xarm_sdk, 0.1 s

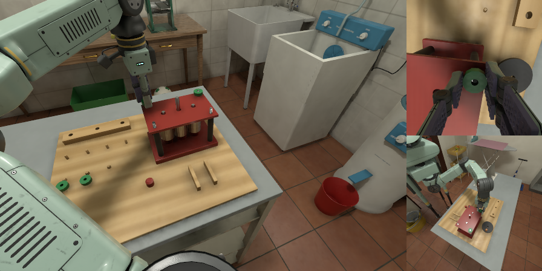R 730 73 175, 0 0 -100, 94 33 0, 27. Base. Head -10 45. Camera 236 -14 492, 70 -12 -70, -17 -99 0
arm.set_servo_cartesian([730.3, 72.6, 174.9, -180.0, -0.3, 109.2])
arm.set_gripper_position(193)
base.move(0.0, 0.0, 0.0)
head.move(-9.6, 44.7)

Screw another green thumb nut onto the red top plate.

arm.set_servo_cartesian([730.3, 72.6, 170.0, -180.0, -0.3, 97.7])
arm.set_gripper_position(128)
base.move(-0.2, 0.1, 0.0)
